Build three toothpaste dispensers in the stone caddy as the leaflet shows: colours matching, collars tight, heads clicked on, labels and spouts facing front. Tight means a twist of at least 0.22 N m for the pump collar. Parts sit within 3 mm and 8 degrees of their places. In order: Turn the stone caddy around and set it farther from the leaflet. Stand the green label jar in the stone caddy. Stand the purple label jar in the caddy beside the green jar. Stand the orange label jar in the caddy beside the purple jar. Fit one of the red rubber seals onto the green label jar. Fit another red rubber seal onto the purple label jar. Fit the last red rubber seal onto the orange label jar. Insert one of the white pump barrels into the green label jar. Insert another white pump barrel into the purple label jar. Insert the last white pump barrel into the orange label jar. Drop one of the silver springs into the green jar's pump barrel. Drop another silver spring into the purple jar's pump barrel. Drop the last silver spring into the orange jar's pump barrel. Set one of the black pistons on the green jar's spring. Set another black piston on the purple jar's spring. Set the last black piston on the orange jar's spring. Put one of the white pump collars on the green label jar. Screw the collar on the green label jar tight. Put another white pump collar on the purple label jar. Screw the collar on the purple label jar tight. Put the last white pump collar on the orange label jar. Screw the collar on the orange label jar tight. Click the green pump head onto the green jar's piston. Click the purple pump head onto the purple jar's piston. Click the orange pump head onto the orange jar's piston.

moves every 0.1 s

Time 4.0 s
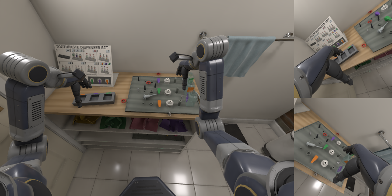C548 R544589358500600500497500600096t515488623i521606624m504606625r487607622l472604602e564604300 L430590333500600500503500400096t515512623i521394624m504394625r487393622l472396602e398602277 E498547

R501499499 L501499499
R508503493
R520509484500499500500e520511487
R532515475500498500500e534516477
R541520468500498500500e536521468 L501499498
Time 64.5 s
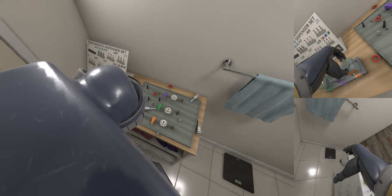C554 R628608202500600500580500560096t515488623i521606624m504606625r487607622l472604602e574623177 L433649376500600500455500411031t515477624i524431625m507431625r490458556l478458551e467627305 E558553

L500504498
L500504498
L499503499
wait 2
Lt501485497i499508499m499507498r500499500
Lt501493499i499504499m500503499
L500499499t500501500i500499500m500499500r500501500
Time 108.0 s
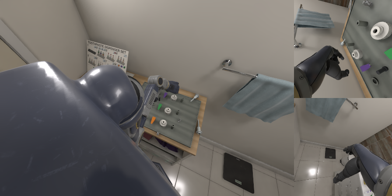C554 R628608202500600500580500560096t515488623i521606624m504606625r487607622l472604602e573623177 L549653377517576563407491536025t515481624i515425625m507456574r490460566l479461560e483633293 E558553

L562508493495525503500
L562508494496523503500
L562509494497519503500
L559510494498515502500
L549511494499509501500
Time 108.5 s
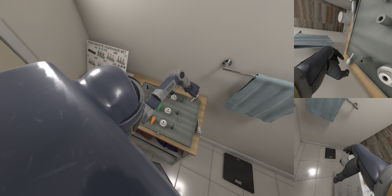C554 R628608202500600500580500560096t515488623i521606624m504606625r487607622l472604602e573623177 L584658373534581547429489570025t515481624i515425625m507456574r490460566l479461560e497623316 E558553

L536510495
L518506497
L504501499
hold
hold
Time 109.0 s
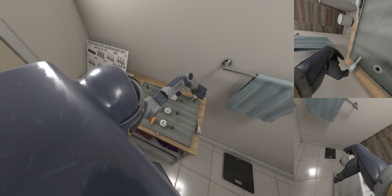C554 R628608202500600500580500560096t515488623i521606624m504606625r487607622l472604602e573623177 L594661371535581546431489571025t515481624i515425625m507456574r490460566l479461560e503619319 E558553

L499500501
hold
L501503503499501500500t500496500i500504500
L503510507499502501500
L505515511499503501500t500496500i500504500
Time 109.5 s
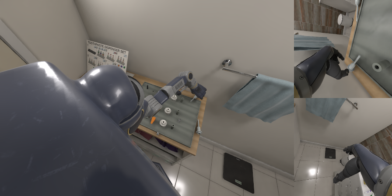C554 R628608202500600500580500560096t515488623i521606624m504606625r487607622l472604602e573623177 L595663373535582545432490572021t516478624i515428625m507456574r490460566l479461560e504617321 E558553

L505517512498503501500t500501500i500501500
L505516510499502501500t500496499i500505499m500500498r500500499l500500499
L504515506t499499500i499502500m499500500r500501500l500499500
L502513503t500499500i500502500r500501500
L500510502t500495500i500505499m500500498r500500498l500500498
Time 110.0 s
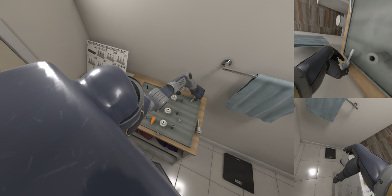C554 R628608202500600500580500560096t515488623i521606624m504606625r487607622l472604602e573623177 L597673378535583543434490575017t515476624i515432625m506456574r490460566l479461559e512610325 E558553

L500506501t500501500i500501500m500500501r500499500l500501500
Lt500497500i500504500m500500499r500499500l501500500
Lt500502501i500497501m500500502r500500501l501500501
Lm500500501r500500501
hold
hold
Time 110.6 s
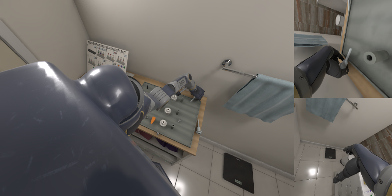C554 R628608202500600500580500560096t515488623i521606624m504606625r487607622l472604602e573623177 L598674378535583543434490575016t515475625i516432626m506456574r490460566l479461559e513609325 E558553

hold
L499498500
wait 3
Lt500494500i500505500
hold
Lt500494500i500506500
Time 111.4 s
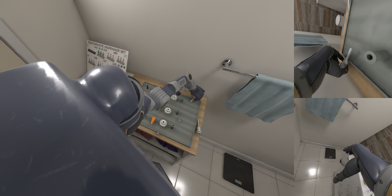C554 R628608202500600500580500560096t515488623i521606624m504606625r487607622l472604602e573623177 L598674379535583543434490575010t515471625i516435626m506456574r490460566l479461559e513609326 E558553

Lt500495500i500506500
Lt500495500i500504500
Lt500496498i500504498
Lt500492497i501509497m500500497r500500497l500500498
Lt501490496i502511496
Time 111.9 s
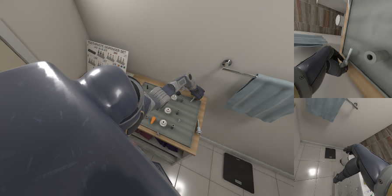C554 R628608202500600500580500560096t515488623i521606624m504606625r487607622l472604602e573623177 L598674379535583543434490575006t515468624i515438625m506456574r490460565l479461559e513609326 E558553

Lt501490497i502510497m500500497r500500497l501500497
Lm500500497r500500497
Lm500500497r500500497l501499497
Lm500500497r500500497
hold
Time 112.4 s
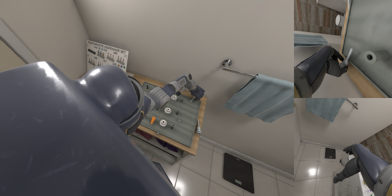C554 R628608202500600500580500560096t515488623i521606624m504606625r487607622l472604602e573623177 L598674379535583543434490575006t515468624i516439625m506456569r490460560l479460555e513609326 E558553

L497493497500499499500m500500497r500499497l500500498
L495481492501495498500
L492478486502490498500m500500497r500499498l500500498
L488486478504485498500
L486494473505480496500m500499497r499499498l500499499
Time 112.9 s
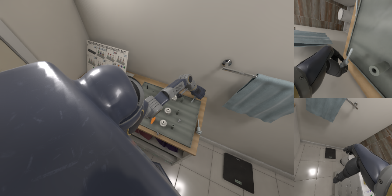C554 R628608202500600500580500560096t515488623i521606624m504606625r487607622l472604602e573623177 L594667373531581550424489564006t515468624i516439625m506456565r490459557l479460552e503620316 E558553

L486498470506476496500
L485501467507474496500
L485503467508474497500
L486505469508475498500
L487506471508477498500
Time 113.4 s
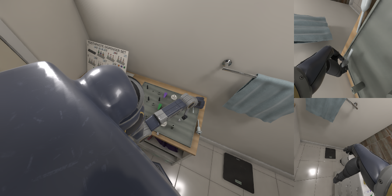C554 R628608202500600500580500560096t515488623i521606624m504606625r487607622l472604602e573623177 L585668357507571570403489521006t515468624i516439625m506455563r490458556l478459551e490632292 E558553

L487509475506483499500
L489511480504488500500t503490498r500499500l500499500
L493510489
L497507497
hold
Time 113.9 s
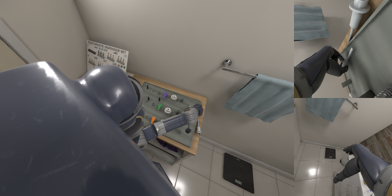C554 R628608202500600500580500560096t515488623i521606624m504606625r487607622l472604602e573623177 L581673348494567574401489501006t517468624i516439625m506455563r490457556l478458551e486633285 E558553

hold
Lt500490497
hold
Lt500493498i500507498
L499500500500499499500t500498500i500502500
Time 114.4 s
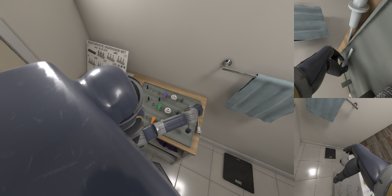C554 R628608202500600500580500560096t515488623i521606624m504606625r487607622l472604602e573623177 L581673349494567574401489502006t516468624i516439625m506455563r490457556l478458551e486633285 E558553

Lt501501500i500499500
Lt501502500i501498500
Lt500503500i500497500
L499499500t500505500i500496500m500500501
L499496500499499500500t499506500i499494500m500501505r500502504l500500503
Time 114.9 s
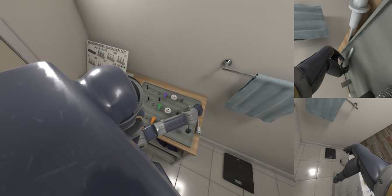C554 R628608202500600500580500560096t515488623i521606624m504606625r487607622l472604602e573623177 L581673349494567574401490501012t516472625i516435626m506455563r490457556l478458551e486633285 E558553

L499487502493499500500m500502507r500501504l501502505
L498479504485500500500m500502508r500501507l500501503
L499478507474499501500m500502504r500501505l501502504
L501481509465497501500m500500502r500501505
L502482511461496500500m500499502r500500502l501501503
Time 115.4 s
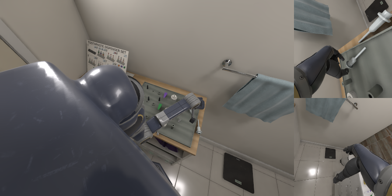C554 R628608202500600500580500560096t515488623i521606624m504606625r487607622l472604602e573623177 L581665350491589545401489501018t516476625i515430626m507458571r490460565l479461557e494631294 E558553

L502484511463496500500r500500501
L502486511470497500500l500500501
L501489509478497500500m500499502l500500501
L500494505489498500500
L499498501
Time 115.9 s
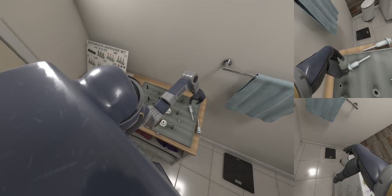C554 R628608202500600500580500560096t515488623i521606624m504606625r487607622l472604602e573623177 L582659353490599497401490501018t516476625i515430626m507456574r490460566l479461559e505624308 E558553

L499499499500500500500
hold
L499503499500499500500
L498518494501497500500
L497529490502495500500
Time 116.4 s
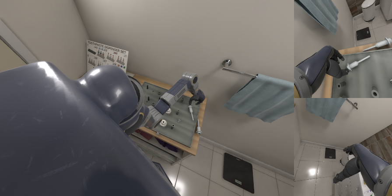C554 R628608202500600500580500560096t515488623i521606624m504606625r487607622l472604602e573623177 L582662352490599497401490499019t516476625i515430626m507456575r490460566l479461560e504625307 E558553

L497527493
L497519497
L497513499
L498509500
hold
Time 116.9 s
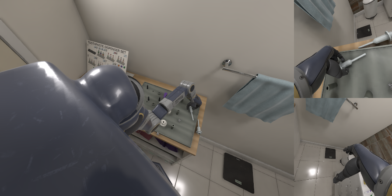C554 R628608202500600500580500560096t515488623i521606624m504606625r487607622l472604602e573623177 L581673350490599498401489496019t516476625i515430626m507456575r490460566l479461560e502627303 E558553

L499500500
hold
L499499499500499500500
hold
L499500500
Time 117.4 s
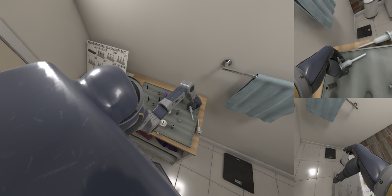C554 R628608202500600500580500560096t515488623i521606624m504606625r487607622l472604602e573623177 L581673350490599498401489495019t516476625i515430626m507456575r490460566l479461560e502627303 E558553

Lt500494500i500506500
hold
Lt499494500i500507500
Lt499495500i500507500
Lt500495500i501507500
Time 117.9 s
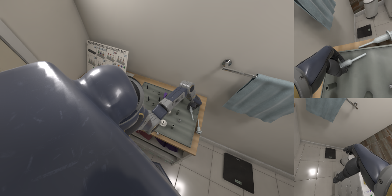C554 R628608202500600500580500560096t515488623i521606624m504606625r487607622l472604602e573623177 L581673350490599498401489495008t515470625i515438626m507456575r490460566l479461560e502627303 E558553

Lt500499499i500503499
Lt501494498i501506498m500500499l500500499
Lt501490497i502510497m500500497r500500497l501500497
Lt501489497i502510497
Lt501489497i502511497m500500497r500500497l501499497
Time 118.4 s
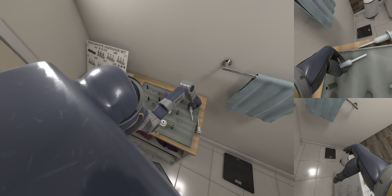C554 R628608202500600500580500560096t515488623i521606624m504606625r487607622l472604602e573623177 L581673350490599498401489495006t515469624i516439626m507456572r490460563l479461557e502627303 E558553

Lm500500497r500500497l501500497
Lm500500497l500500498
Li501511496m500500497r500500497l500500498
L498495500
L496480500501499500500m500500497r500499497l500499498
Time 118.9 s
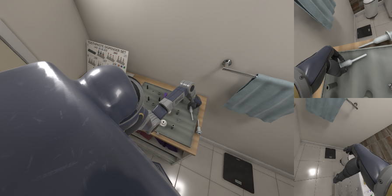C554 R628608202500600500580500560096t515488623i521606624m504606625r487607622l472604602e573623177 L580671350489599498401489495006t515469624i516440626m507456568r490460559l479460553e502627303 E558553

L490466501503496500500
L474461504507490500500m500500497l500499498
L457462508510485501500m500500497r500499499
L447466509511482502500
L443472510512480503500
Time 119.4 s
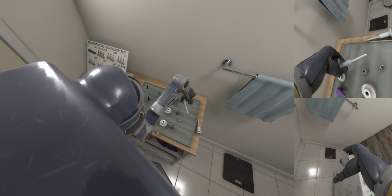C554 R628608202500600500580500560096t515488623i521606624m504606625r487607622l472604602e573623177 L561651354487598512405491469006t515469624i516440626m507456563r490458557l478459551e494631296 E558553

L441476511513478505500m500499499r499499499l500499500
L441478512514476507500
L441480512514475509500
L441481512514475510500
L441482512513474512500
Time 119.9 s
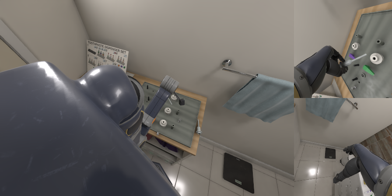C554 R628608202500600500580500560096t515488623i521606624m504606625r487607622l472604602e573623177 L528640362464590526430493428007t515469624i516440626m507455563r490458556l478458551e485634284 E558553

L441484513512473514500
L441485514511473515500
L441485515510473516500
L440487516508472517500
L439488516506472518500
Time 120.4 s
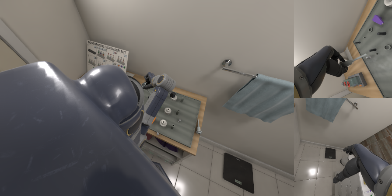C554 R628608202500600500580500560096t515488623i521606624m504606625r487607622l472604602e573623177 L494631369430570513477496403007t515469624i516440626m507455563r490458556l478458551e485634284 E558553

L439488516504473518500
L439489517502474518500
L438490517500475518500
L437491517499475518500
L437492517497476517500
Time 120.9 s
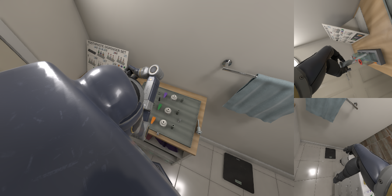C554 R628608202500600500580500560096t515488623i521606624m504606625r487607622l472604602e573623177 L460624377414543474528498404007t515469624i516440626m507455563r490458556l478458551e490631296 E558553

L436494517496478515500
L435495517495480513500
L435497517495482512500e489484538
L435500516495484511500e483482538
L439503515495487508500
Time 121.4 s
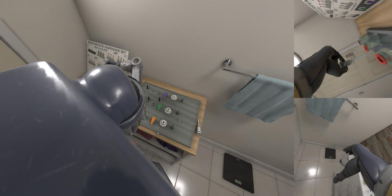C554 R628608202500600500580500560096t515488623i521606624m504606625r487607622l472604602e573623177 L425622384422520441561500420007t515469624i516440625m507455563r490458556l478458551e486624316 E558553

L452510511497493504500
L468514506
L484510502
hold
hold
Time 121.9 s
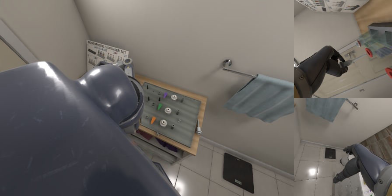C554 R628608202500600500580500560096t515488623i521606624m504606625r487607622l472604602e573623177 L414626387424518437564500423007t515469624i516440625m507455563r490458556l478458551e481620323 E558553

hold
hold
hold
L501503499501500501500
L502507498503500502500
L501517498
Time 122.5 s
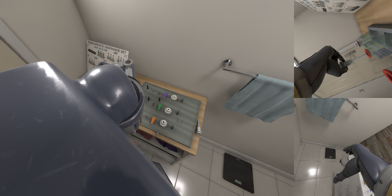C554 R628608202500600500580500560096t515488623i521606624m504606625r487607622l472604602e573623177 L415628387424518438563503423007t515469624i516440625m507455563r490458556l478458551e481620322 E558553

L500526499
L499529499
L499527499
L499521499
L499515499
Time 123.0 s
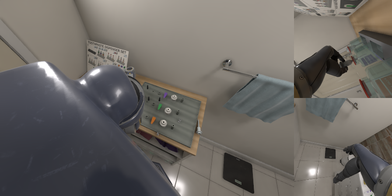C554 R628608202500600500580500560096t515488623i521606624m504606625r487607622l472604602e573623177 L415642387423517438563503423007t515469624i516440625m507455563r490458556l478458551e481620322 E558553

L499512499
L500511499
L500510499t502489497i501510497r500499499
L500508499
L500504499
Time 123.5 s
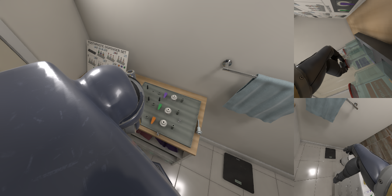C554 R628608202500600500580500560096t515488623i521606624m504606625r487607622l472604602e573623177 L415648387424518438563503423007t516469624i515440626m507455563r490457556l478458551e480619323 E558553

hold
hold
hold
hold
L500501499
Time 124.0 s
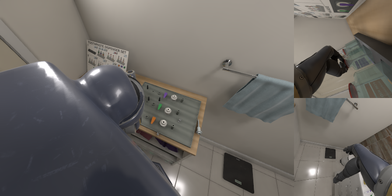C554 R628608202500600500580500560096t515488623i521606624m504606625r487607622l472604602e573623177 L415648387423518438563503423007t515469624i515439626m507455563r490457556l478458551e480619323 E558553

hold
hold
Lt502492498i501508498
L500500499500499500500t501497499i501503499
L500500499500500500500t500501500i500499500
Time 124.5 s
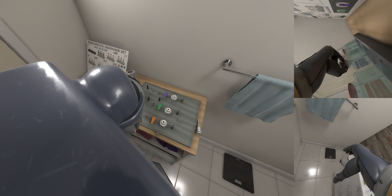C554 R628608202500600500580500560096t515488623i521606624m504606625r487607622l472604602e573623177 L415649387424518438564503423007t514469624i515439626m507455563r490457556l478458551e480619324 E558553

Lt500502500i500498500
Lt500504500i499497500
L501498499t501505500i500496500
L508489496501502499500t501514500i500487499m500502503r500502504l501502503
L518481491502506497500t501513500m500501504r500501503l500501503
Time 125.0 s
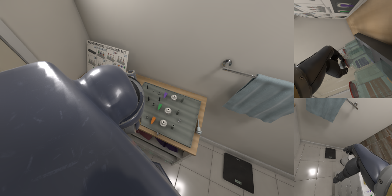C554 R628608202500600500580500560096t515488623i521606624m504606625r487607622l472604602e574623177 L416647386423519439562503422017t515476624i515432626m507455563r490458557l478459552e481621321 E558553

L532483483502510495500t501506500i500493500m499501508r500502506l501502505
L544490478503513493500m499501507r500500504l500501503
L551494475504517491500t500498500m500500506r500500504
L555496473503519490500i500501500r500500502l500500502
L557498473502521488500m500500502r500500502
